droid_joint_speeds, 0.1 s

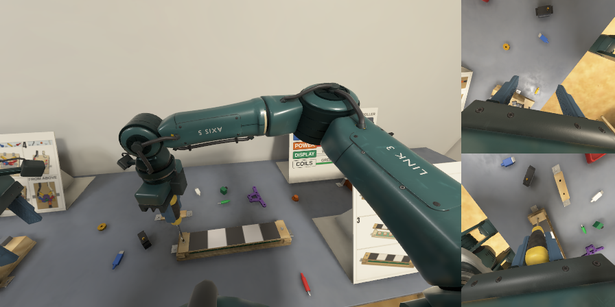R joints 105 -2 -96 90 -75 85 13, 365 95 189, 0 -2 -100, 97 -22 0, 29. L joints 114 87 -100 123 -81 101 -36, 330 378 212, 0 1 -100, -96 -29 0, 76. Torso joints 422. Base. Head -8 34. Camera 116 -12 518, 82 -11 -56, -14 -99 0

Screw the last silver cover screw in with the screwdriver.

[0.16, 0.02, -0.15, 0.03, 0.19, -0.19, 2.07, 1.00, 0.01, -0.01, 0.01, 0.00, 0.01, 0.01, 0.01, 0.31, -0.004, 0.000, 0.000, 0.00, 0.00, 0.00]
